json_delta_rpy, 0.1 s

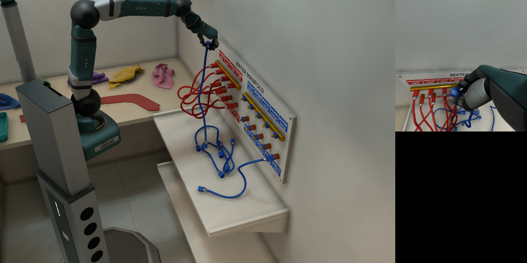R 582 -149 1315, 31 37 -87, 53 -83 -17, 15, tips 13 35 123, 23 66 128, 3 65 128. Base. Camera -600 -1247 2046, 58 56 -59, 70 -72 0

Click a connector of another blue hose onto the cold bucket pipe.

{"arm": {"grip": 0.00}}
